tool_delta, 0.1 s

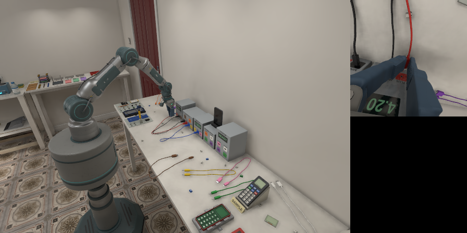R -68 738 1417, 12 99 6, -46 0 89, 7. Base. Camera 776, -2 47 88, 100 5 0

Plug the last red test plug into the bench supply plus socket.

R491500500499504500499 B500500500
